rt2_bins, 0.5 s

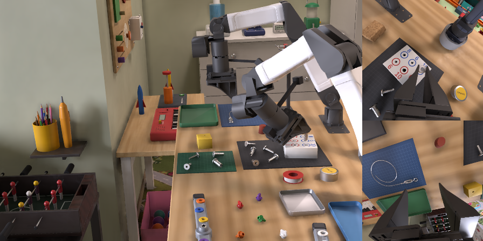R 399 -295 115, -4 2 -100, 1 100 2, 75. L 203 -9 91, -59 -36 -73, -53 85 2, 17. Camera 428 1352 580, 9 -94 -32, -100 -8 -5

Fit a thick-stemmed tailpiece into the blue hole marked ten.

0 128 128 128 128 128 128 0 127 128 125 132 135 135 233
